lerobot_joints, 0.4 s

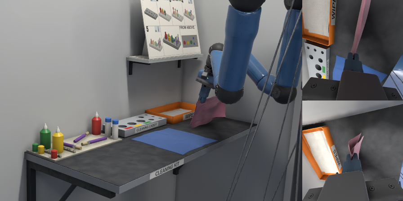R joints 18 -2 125 6 -108 72, 434 -312 132, 27 1 -96, -96 -4 -27, 2. L joints -51 19 98 -13 -106 -42, 428 -133 133, 27 1 -96, -96 -4 -27, 2. Torso joints 687. Base. Camera -567 1476 517, 61 -77 -21, -78 -63 5
{"right_j1.pos": 18.5, "right_j2.pos": -2.1, "right_j3.pos": 124.8, "right_j4.pos": 5.5, "right_j5.pos": -108.0, "right_j6.pos": 71.8, "right_grip.pos": 3, "left_j1.pos": -50.6, "left_j2.pos": 18.8, "left_j3.pos": 97.6, "left_j4.pos": -13.0, "left_j5.pos": -106.1, "left_j6.pos": -41.8, "left_grip.pos": 2, "t1.pos": 686.7, "forward.pos": 0.0, "left.pos": 0.0, "turn_left.pos": 0.0}

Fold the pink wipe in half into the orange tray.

{"right_j1.pos": 21.1, "right_j2.pos": -4.2, "right_j3.pos": 126.7, "right_j4.pos": 11.7, "right_j5.pos": -93.4, "right_j6.pos": 70.8, "right_grip.pos": 3, "left_j1.pos": -52.8, "left_j2.pos": 18.6, "left_j3.pos": 98.4, "left_j4.pos": -25.4, "left_j5.pos": -96.7, "left_j6.pos": -42.5, "left_grip.pos": 0, "t1.pos": 686.6, "forward.pos": 0.0, "left.pos": 0.0, "turn_left.pos": 0.0}
